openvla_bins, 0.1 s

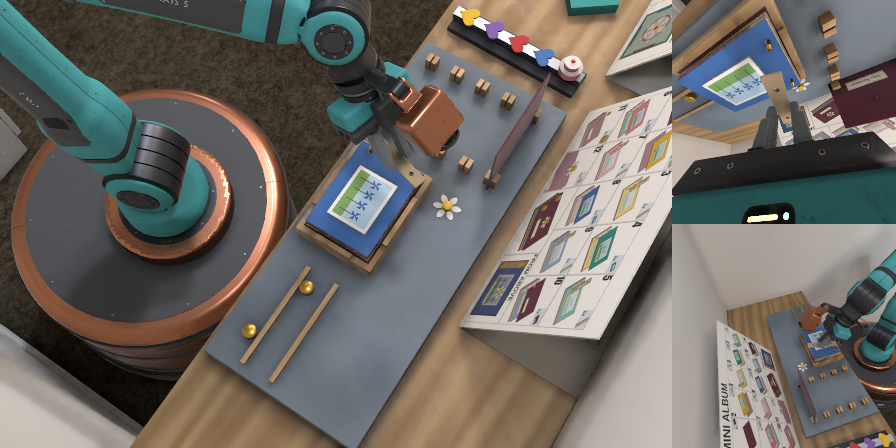R 84 -97 1115, 38 67 64, 75 -62 21, 19. Base. Camera 1140, -5 -37 -93

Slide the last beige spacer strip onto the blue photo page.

128 127 134 127 124 117 1 128 128 128
